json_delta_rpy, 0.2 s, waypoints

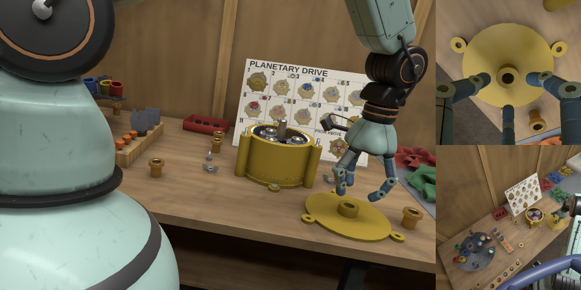R 261 -459 70, 0 1 -100, 49 -87 -1, 55, tips 0 -35 146, 31 18 147, -31 18 147. Base. Camera -334 -211 342, 93 7 -35, 12 -99 12

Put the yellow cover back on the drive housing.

{"arm": {"position": {"x": -0.1, "y": -0.2, "z": -37.2}, "grip": 0.33, "thumb": {"thumb_x": 0.0, "thumb_y": 4.0, "thumb_z": 0.0}, "index": {"index_x": -4.0, "index_y": -2.0, "index_z": 0.0}, "middle": {"middle_x": 4.0, "middle_y": -2.0, "middle_z": 0.0}}, "base": {"forward": -0.1, "left": -0.1, "turn_left": 0.0}}
